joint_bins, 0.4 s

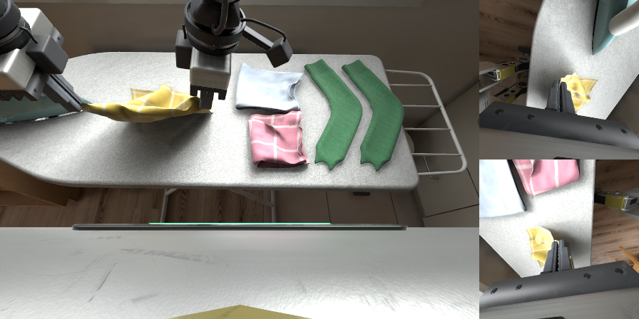R joints 90 14 -93 106 -91 76 2, 352 57 1008, 0 20 -98, -100 0 0, 2. L joints 117 71 -120 128 94 -81 145, 340 277 1017, 1 0 -100, 100 0 1, 2. Torso joints 474. Base. Head 0 66. Camera 100 0 1323, 41 0 -91, 0 -100 0

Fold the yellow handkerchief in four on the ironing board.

125 130 125 133 123 125 131 1 132 136 122 147 123 127 139 8 128 128 128 128 128 128
